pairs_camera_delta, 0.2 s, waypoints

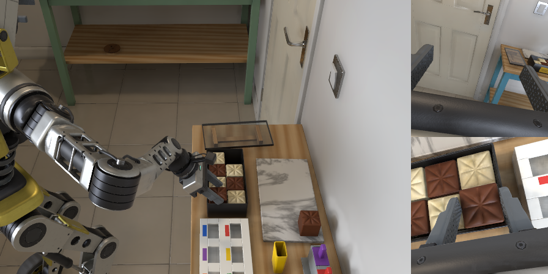R 35 152 1205, 64 56 53, 1 68 -73, 49. L -592 -421 1437, 99 0 11, 8 69 -72, 110. Base. Camera 1811, 0 -73 -68

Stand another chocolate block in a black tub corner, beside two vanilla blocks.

R: position x=+1 y=-1 z=-1 rotation rx=+0.0 ry=+0.0 rz=+0.1 grip=+14 | base forward=+0 left=+0 turn_left=+0.0
